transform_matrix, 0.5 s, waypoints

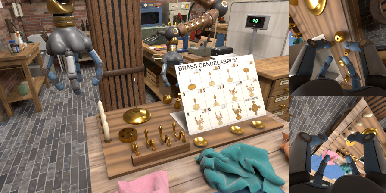R 652 -285 290, 0 0 -100, 5 100 0, 91, tips 0 -56 179, 56 0 179, 0 55 179, -55 0 179. L 419 190 118, 44 -17 -88, -84 -42 -34, 59, tips 0 39 179, 40 0 178, 0 -40 178, -39 0 178. Base. Camera 1278 -249 515, -86 27 -44, 32 95 -4
right matrix: -0.999 0.048 -0.005 0.652 0.048 0.999 0.002 -0.285 0.005 0.002 -1.000 0.290; gripper: 0.091; thumb: 0.000 -0.056 0.179; index: 0.056 0.000 0.179; middle: 0.000 0.055 0.179; ring: -0.055 0.000 0.179
left matrix: 0.310 -0.845 0.437 0.419 -0.893 -0.416 -0.172 0.190 0.327 -0.337 -0.883 0.118; gripper: 0.059; thumb: 0.000 0.039 0.179; index: 0.040 0.000 0.178; middle: 0.000 -0.040 0.178; ring: -0.039 0.000 0.178
base: 0.000 0.000 0.000

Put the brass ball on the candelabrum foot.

right matrix: -0.999 0.048 -0.005 0.653 0.048 0.999 0.001 -0.285 0.005 0.001 -1.000 0.290; gripper: 0.092; index: 0.055 0.000 0.179
left matrix: 0.295 -0.830 0.474 0.412 -0.886 -0.422 -0.189 0.184 0.357 -0.364 -0.860 0.099; gripper: 0.060; index: 0.040 0.000 0.179; middle: 0.000 -0.040 0.179; ring: -0.039 0.000 0.179
